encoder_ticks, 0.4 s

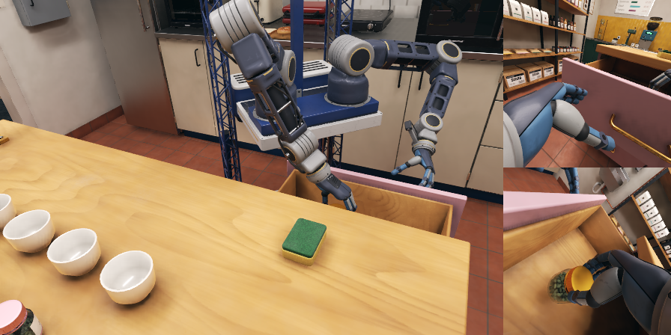R joints 38 51 32 130 -35 -15 -32, 604 -110 808, -1 -1 -100, 69 73 -1, 46, tips 13 10 104, 17 68 105, 3 69 106, -11 62 102. L joints 91 97 54 133 -9 -9 -37, 568 136 810, 12 -86 -50, -99 -14 -1, 81, tips 13 10 103, 18 -89 104, 4 -90 105, -10 -90 102. Torso joints 545. Camera 1257 -499 1456, -81 20 -56, 29 96 -7
2480,2631,2414,3527,1653,1878,1687,46,13,10,104,17,68,105,3,69,106,-11,62,102,3084,3147,2665,3559,1940,1950,1621,81,13,10,103,18,-89,104,4,-90,105,-10,-90,102,545

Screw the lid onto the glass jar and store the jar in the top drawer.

2463,2697,2383,3494,1625,1862,1657,30,15,48,92,17,45,99,4,55,103,-10,58,101,3084,3147,2665,3559,1940,1950,1621,81,12,11,103,18,-89,104,4,-90,105,-10,-90,103,545
